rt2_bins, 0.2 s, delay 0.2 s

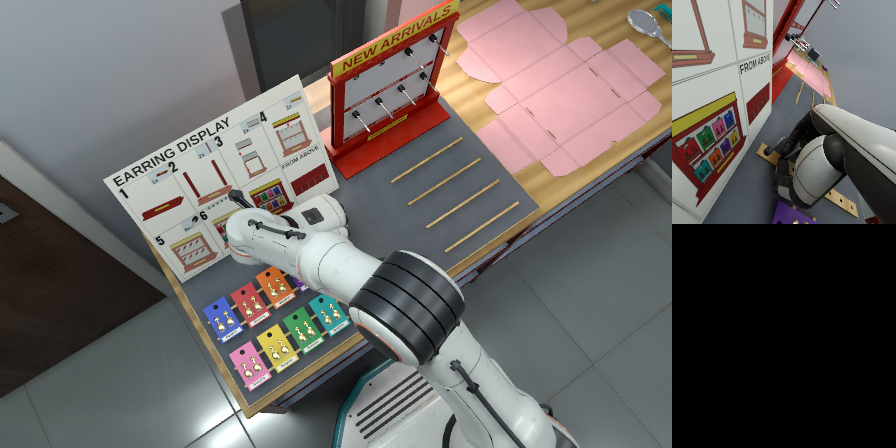R 610 5 15, 0 -6 -100, 0 -100 6, 0, tips 25 49 154, 26 78 156, 9 62 96, -14 57 86, -30 57 78. Base. Camera 259 200 1096, 30 -20 -93, -56 -83 0

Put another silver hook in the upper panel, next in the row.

0 127 124 143 143 127 114 255 128 129 128 128 128 128 128 128 127 128 128 127 128 129 127 128 128 128
